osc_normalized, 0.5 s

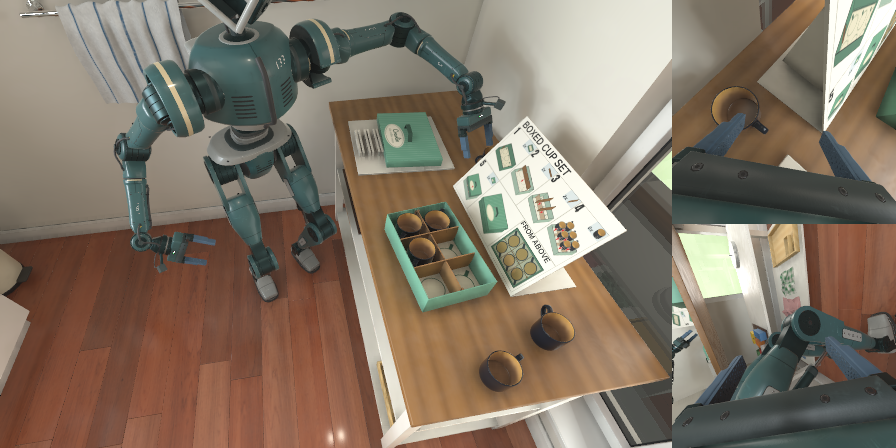R 105 -315 608, 40 77 -50, -17 -47 -86, 110. L 465 577 889, 52 -1 -85, -1 -100 1, 104. Base. Camera 918 -335 1616, -50 36 -78, 58 81 0

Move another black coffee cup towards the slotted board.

[0.000, 0.000, 0.000, 0.000, 0.000, 0.000, -1.00, 0.153, 0.438, -0.053, 0.007, -0.166, 0.335, -0.88, 0.000, 0.000, 0.000]
